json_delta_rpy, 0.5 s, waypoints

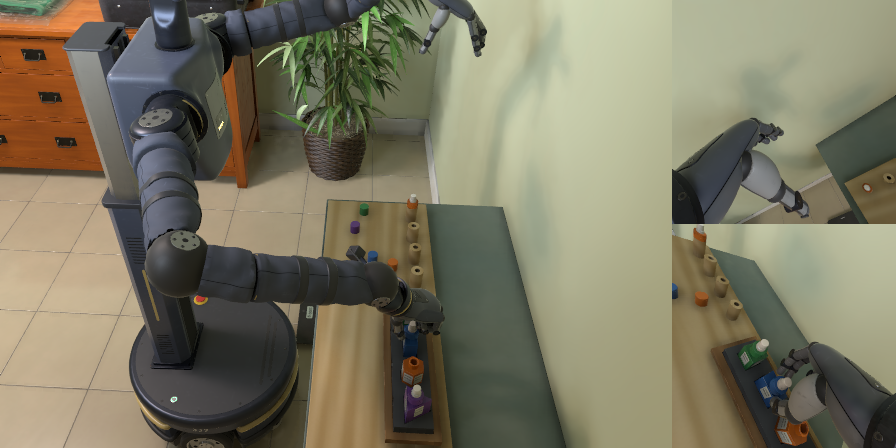R 542 -414 104, 0 -1 -100, 87 49 0, 33, tips 15 23 124, 24 71 125, 6 71 125, -10 40 66, -21 39 59. L 625 76 450, 0 0 -100, -100 0 0, 96, tips 15 12 123, 21 -106 124, 4 -106 125, -13 -107 122, -28 -104 102. Base. Camera 399 -1105 985, -1 75 -66, 100 3 2

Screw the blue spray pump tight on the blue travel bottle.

{"right": {"position": {"x": 0.4, "y": 0.8, "z": -0.1}, "rotation": {"roll": 0.1, "pitch": 0.1, "yaw": 45.5}, "thumb": {"thumb_x": -0.1, "thumb_y": 0.1, "thumb_z": 0.0}, "index": {"index_x": 0.0, "index_y": 0.1, "index_z": 0.0}, "middle": {"middle_x": 0.0, "middle_y": 0.1, "middle_z": 0.0}, "ring": {"ring_x": -0.1, "ring_y": -0.1, "ring_z": 0.0}, "little": {"little_x": -0.4, "little_y": 0.3, "little_z": -0.1}}, "left": {"position": {"x": 0.2, "y": -0.3, "z": 0.1}}, "base": {"forward": 0.1, "left": 0.0, "turn_left": 0.0}}
